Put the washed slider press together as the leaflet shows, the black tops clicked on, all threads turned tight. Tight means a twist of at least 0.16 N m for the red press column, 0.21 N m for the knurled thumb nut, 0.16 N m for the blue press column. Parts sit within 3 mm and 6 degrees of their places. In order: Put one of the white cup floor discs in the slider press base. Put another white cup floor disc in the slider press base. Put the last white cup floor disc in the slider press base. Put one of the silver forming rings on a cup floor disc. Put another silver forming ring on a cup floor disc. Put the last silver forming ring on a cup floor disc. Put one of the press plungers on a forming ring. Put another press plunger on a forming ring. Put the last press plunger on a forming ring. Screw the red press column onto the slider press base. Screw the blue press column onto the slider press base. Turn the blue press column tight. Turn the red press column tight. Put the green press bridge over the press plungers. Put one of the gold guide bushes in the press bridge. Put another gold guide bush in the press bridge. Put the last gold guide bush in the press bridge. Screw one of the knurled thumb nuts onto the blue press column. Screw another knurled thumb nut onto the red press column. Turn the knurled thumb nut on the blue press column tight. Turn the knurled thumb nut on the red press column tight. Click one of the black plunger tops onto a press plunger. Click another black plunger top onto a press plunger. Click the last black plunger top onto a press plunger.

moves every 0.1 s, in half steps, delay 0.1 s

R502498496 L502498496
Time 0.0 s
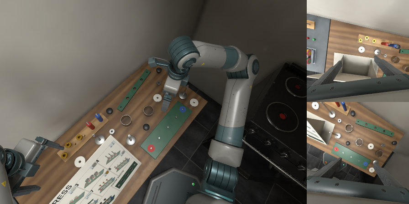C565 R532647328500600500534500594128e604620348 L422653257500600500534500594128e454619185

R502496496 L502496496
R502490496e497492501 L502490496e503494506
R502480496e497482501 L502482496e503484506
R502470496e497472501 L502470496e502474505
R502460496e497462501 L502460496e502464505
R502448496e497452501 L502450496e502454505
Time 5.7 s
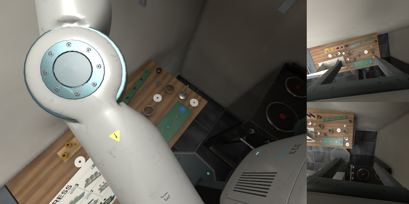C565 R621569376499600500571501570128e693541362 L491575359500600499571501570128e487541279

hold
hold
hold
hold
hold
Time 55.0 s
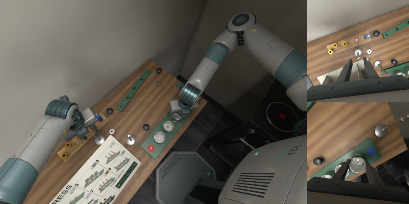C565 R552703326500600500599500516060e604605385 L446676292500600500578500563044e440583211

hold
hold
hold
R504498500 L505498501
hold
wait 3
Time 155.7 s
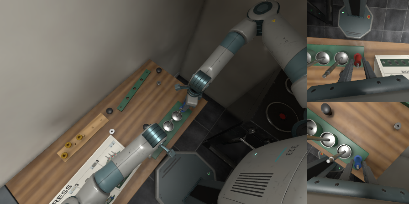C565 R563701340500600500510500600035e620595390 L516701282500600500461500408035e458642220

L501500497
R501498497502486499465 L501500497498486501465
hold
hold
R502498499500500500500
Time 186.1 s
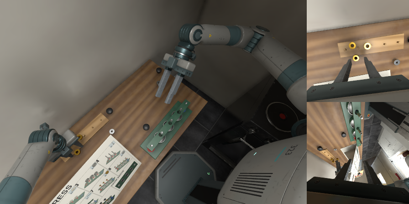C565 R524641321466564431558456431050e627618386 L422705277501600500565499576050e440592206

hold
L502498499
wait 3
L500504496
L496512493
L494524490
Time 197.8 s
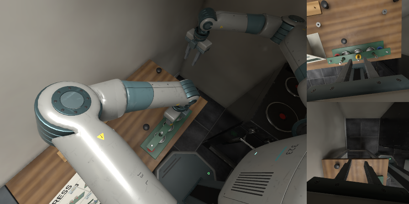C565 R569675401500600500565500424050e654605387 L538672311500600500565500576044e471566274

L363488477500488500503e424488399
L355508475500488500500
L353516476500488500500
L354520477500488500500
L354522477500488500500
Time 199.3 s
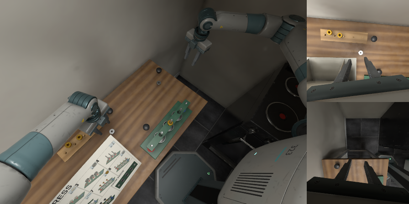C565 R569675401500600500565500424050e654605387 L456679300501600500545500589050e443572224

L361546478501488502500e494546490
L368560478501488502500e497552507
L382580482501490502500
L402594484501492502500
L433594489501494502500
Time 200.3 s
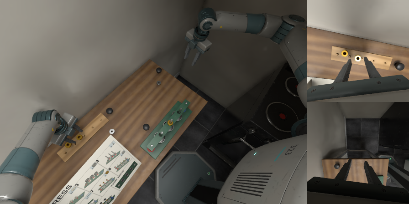C565 R569675401500600500565500424050e654605387 L420703294501600500535499594050e442591223

hold
L502500499
L502502499
L501516497
L501532497
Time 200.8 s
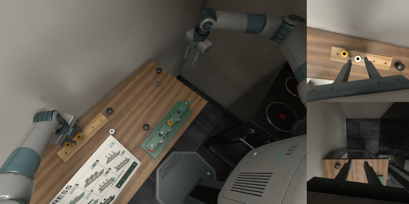C565 R569675401500600500565500424050e654605387 L420703294500600501535499594050e442592224

L501542497
L501540497
L501528497
L502514499
hold
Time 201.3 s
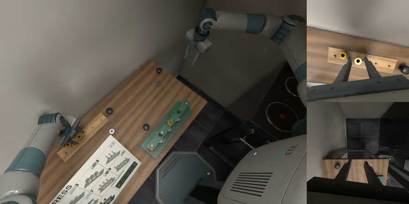C565 R569675401500600500565500424050e654605387 L420710294500600500535499593050e443596225

hold
hold
L501498497498500501460
L501498497498500501460
L501498497500500500461
hold
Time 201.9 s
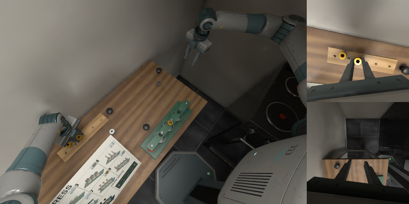C565 R569675401500600500565500424050e654605387 L420711294500600500535500593029e443597226

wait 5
L503498498
hold
hold
L502498499
hold
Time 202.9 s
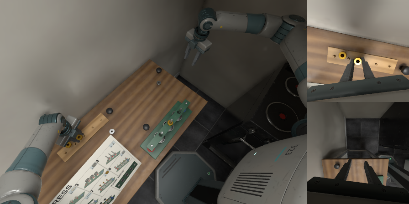C565 R569675401500600500565500424050e654605387 L420711294500600500535500594029e443597226

hold
L502478499
L503456498
L517422501
L536396506e493428488
L566388514
L593394519
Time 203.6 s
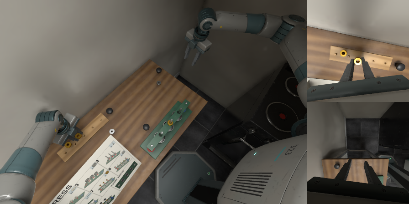C565 R569675401500600500565500424050e654605387 L422702295500600501535499594029e442591223

L619414525
L633430528
L642446532
L645456533e515462549
L649462532
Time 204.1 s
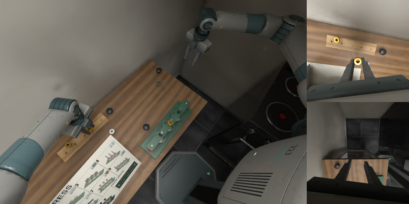C565 R569675401500600500565500424050e654605387 L443685300499600501535500594029e443577224

L649466532
L651470531
L651470531
L649470532e536474584
L649470532
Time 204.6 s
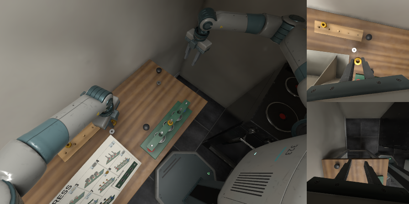C565 R569675401500600500565500424050e654605387 L472679307499600500535500594029e447571236

L649470532
L649470532
L649470532
L649470532e567484602
L649470532
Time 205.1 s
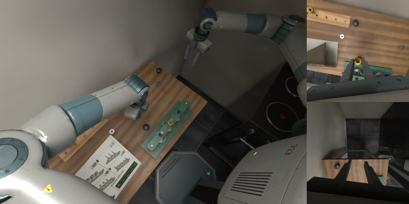C565 R569675401500600500565500424050e654605387 L501673314499600500535500594029e456566254

L651470531
L651472531
L649472532
L649476532e597492593
L644484531
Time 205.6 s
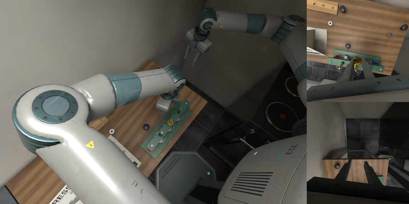C565 R569675401500600500565500424050e654605387 L530668321499600500535500594029e471563273

L619502525
L586518516
L549520508
hold
L506504499
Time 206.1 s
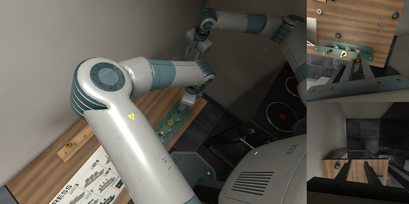C565 R570675401500600500565500424050e654605387 L552669326500600500535500594029e486564286

hold
hold
hold
hold
hold
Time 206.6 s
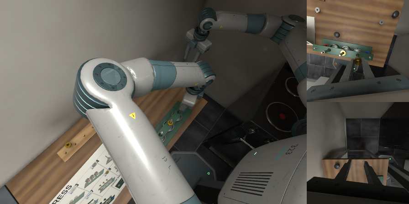C565 R569675401500600500565500424050e654605387 L552669326500600500535500594029e487565287

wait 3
L500498496
hold
hold
L499510494
L499522494
L500534493
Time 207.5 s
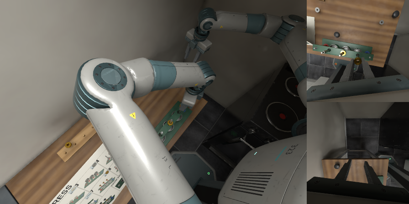C565 R569675401500600500565500424050e654605387 L552670326500600500535500594029e486565287

L500540496
L500548496
L498556497
L498560497
L499560498e509540511
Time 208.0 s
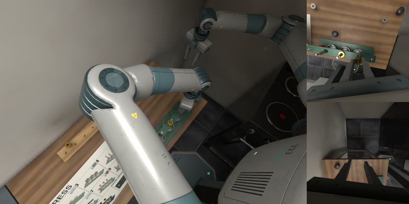C565 R569675401500600500565500424050e654605387 L552679326500600500535500593029e487571288

L499546498e508534509
L499532498e510522508
L501520497e502520503
L501514497e501512502
hold
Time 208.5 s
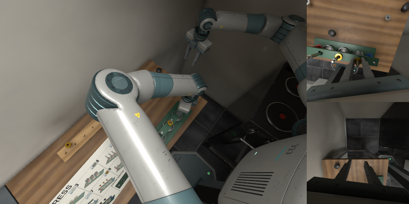C565 R569675401500600500565500424050e654605387 L552687326500600500535500594029e488577290

L498504497
hold
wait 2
L500502496
L500506496
L500510496
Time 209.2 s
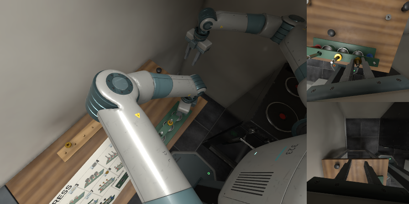C565 R569675401500600500565500424050e654605387 L552688326500600500535500593029e488578290

L500512496500500500516
hold
L501504497
hold
hold
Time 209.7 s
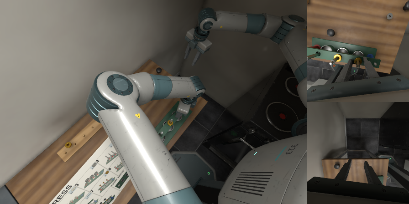C565 R569675401500600500565500424050e654605387 L552690326500600500535500594045e488579290

hold
hold
L499480498
L498460497
L498434497
L500418496
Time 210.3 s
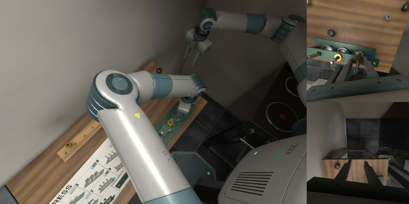C565 R569675401500600500565500424050e654605387 L552687326500600500535500594045e488578290

L497406495
R497498495500498500500 L486402492
R485506490500486500500 L452414482500498500500
R465518484500468500500 L414434472500496500500e435452438
R435536473502440499500 L380464462e415468420
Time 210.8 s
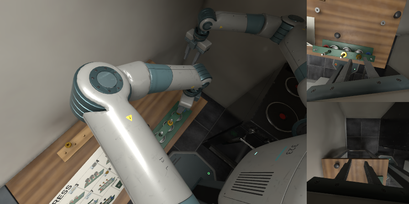C565 R569676400500600499567500426050e653605387 L548670325500600501535499594045e484567286

R409552464502414499500 L361488457500496500500e406482409
R391564458503398501500 L353506452498496501500
R384568453501390502500 L351512453498494501503
R382570454501388502500 L354516454498494501500
R384570453500386500503 L356518453500494500500
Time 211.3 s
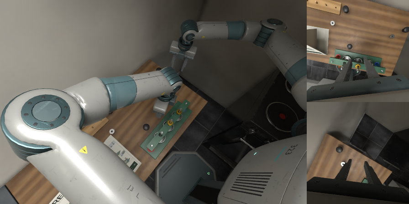C565 R550687394500600500597500476050e637611388 L521669318500600500532500595048e467562268

R385576455501390502500 L356518453e430514397
R393580457501398502500 L353518452500494500500e437512398
R417578466501422502500 L353518452
R445568477501446502500 L353518452499494503500
R474546488 L353518452499494503500
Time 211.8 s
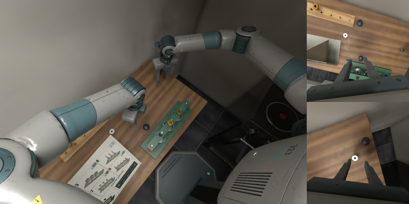C565 R530702386500600499591500541053e615618385 L493673309501600500529499596048e453565248

L356518453
L354516454500494500500e467522413
L354518454500494500503e473522423
L352518455
L354518454501494502500
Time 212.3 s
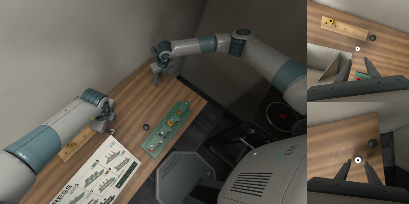C565 R528706385500600500587500549053e612621383 L465676301501600500525500597051e445569229

L354518454
L354518454499494503500
L355522456e491530466
L357528455499494503500
L361540457
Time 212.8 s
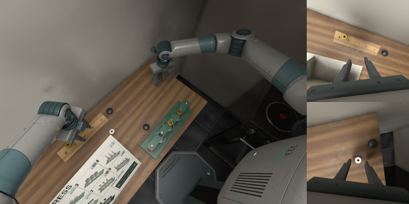C565 R528707385500600500587500549053e612621383 L436681292501600500522500597051e441574217

L366554459501494502500
L380576462
L399592467501496502500
L431594478
L460582487
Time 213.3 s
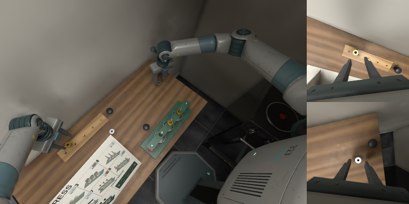C565 R528706385500600500587500549053e612621383 L412694285501600500519500598051e441584214

L484554496
hold
hold
hold
R502498499
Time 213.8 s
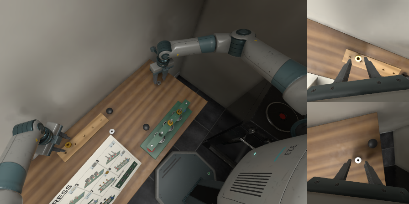C565 R528706385500600500587500549053e612621383 L408703284500600500519500598051e441592217

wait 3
R503498501 L504496500
L505496501
R504498502 L505496501
hold
hold
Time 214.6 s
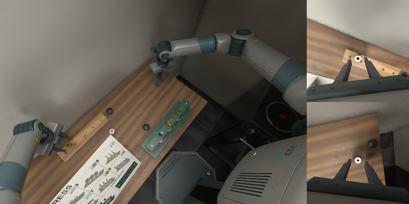C565 R528706385500600500587500549053e612621383 L408703284500600500519500598051e441592217

hold
L503516501e505510520
L503532501e506522526
L503544501
L502544499
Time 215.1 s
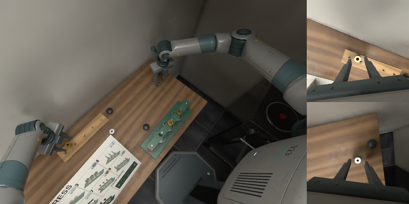C565 R528706386500600500587500549053e612621383 L408705285500600500519500598051e441593218

L502532499
hold
L503504498
hold
hold
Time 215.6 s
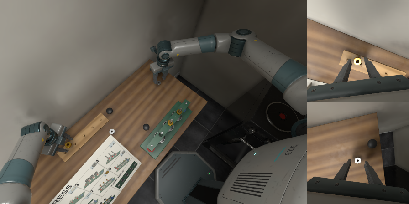C565 R528706385500600500587500549053e612621383 L408711285500600500519500598051e442597220

L502498499500500500460
L502498499500500500460
L502498499500500500460
L503496498500500500471
hold
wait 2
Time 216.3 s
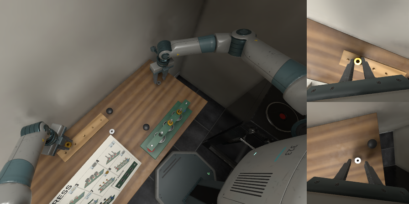C565 R528707386500600500587500549053e612621383 L408711285500600500519500598029e442597220

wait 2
L502478499
L502454499
L504416500
L506384499
R503498498 L512360500
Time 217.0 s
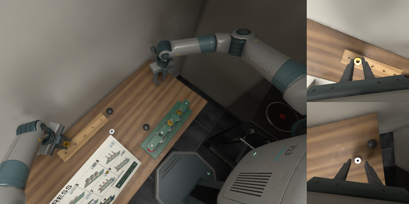C565 R528707386500600500587500549053e612621383 L408704285500600500519500598029e442593219

L516348500
L523344500e499412475
L531344500
L543346502
L555350502
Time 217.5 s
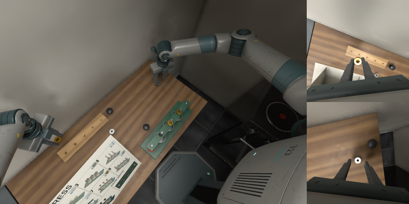C565 R528707385500600500587500549053e612621383 L412675285500600501519499598029e440577211

L572358504
L587368506e512424486
L607384508
L622402509
L637426512
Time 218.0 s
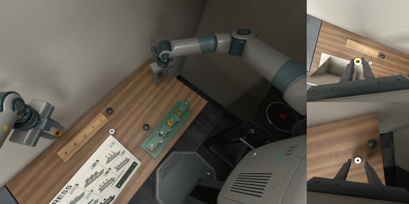C565 R528706385500600500587500549053e612621383 L426649286499600501519499598029e442561205

L647446513
L654464513e514460527
L659474513e515460537
L659478513
L660478512
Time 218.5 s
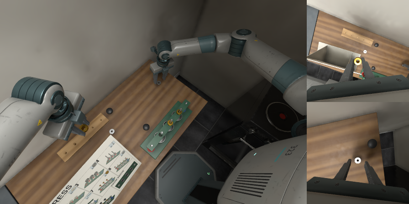C565 R528707385500600500587500549053e612621383 L454640289499600500519500598029e445551206

L660480512
L660480512e524464572
L659480513e531458579
L660482512e536456588
L661488513e541460597
